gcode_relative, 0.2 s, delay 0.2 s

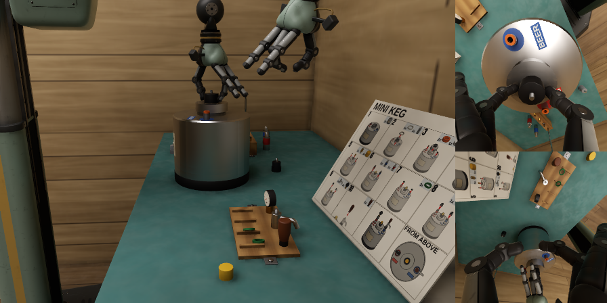R 534 -301 340, -8 20 -98, -94 -33 1, 23, tips 0 -21 129, 23 102 129, 0 19 131, -23 103 129. L 430 -8 255, 1 0 -100, -63 78 0, 43, tips 0 32 145, 23 -102 129, 0 -29 147, -23 -100 131. Base. Camera 177 -1038 388, 27 92 -28, 96 -28 0

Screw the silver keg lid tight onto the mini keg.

T2 G91 G1 X0.0 Y0.0 Z0.0 A0.1 B0.0 C-0.3 S24.9
T2 M100 (thumb) 0.0 -6.5 -1.7
T2 M100 (index) 0.0 3.7 2.9
T2 M100 (middle) 0.0 8.5 -3.3
T2 M100 (ring) 0.0 2.1 2.0
